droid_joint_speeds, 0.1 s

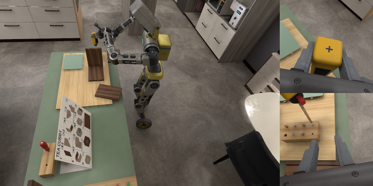R joints 59 80 -76 128 41 -41 -131, 464 -266 991, 71 23 -67, 31 -95 0, 31. L joints 78 -6 -72 76 -142 62 42, 552 -202 1114, 63 -52 -57, -64 -77 0, 42. Torso joints 465. Base. Camera 286 1226 2019, -11 -63 -77, -99 5 11

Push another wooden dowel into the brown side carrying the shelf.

[0.00, 0.00, 0.00, 0.00, 0.00, 0.00, 0.00, 0.72, -0.04, 0.03, -0.02, 0.06, -0.04, 0.00, 0.03, 0.71, 0.000, 0.000, 0.000, 0.00]
